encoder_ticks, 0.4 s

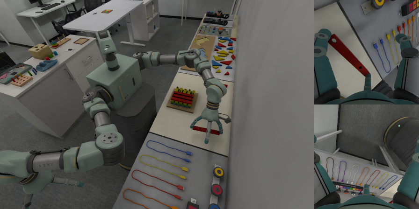R joints 105 24 66 111 26 126 -94, 164 -587 197, 0 0 -100, 0 100 0, 142, tips 0 -108 127, 96 55 129, -96 55 129. L joints 103 16 -104 70 -79 68 -49, 619 -25 122, 11 -49 -87, 20 -84 50, 142, tips 0 80 146, 82 -41 141, -79 -39 143. Torso joints 250. Base. Camera 621 -488 838, -36 55 -75, 87 49 -5
3246,2320,2797,3312,2341,3484,974,142,0,-108,127,96,55,129,-96,55,129,3218,2233,864,2844,1150,2819,1493,142,0,80,146,82,-41,141,-79,-39,143,250,0,0,2048

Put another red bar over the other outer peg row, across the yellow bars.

3247,2320,2797,3310,2340,3484,974,142,0,-109,127,96,55,128,-96,55,128,3298,2311,791,3039,1051,2701,1900,142,0,80,146,66,-38,147,-64,-37,149,250,0,0,2048
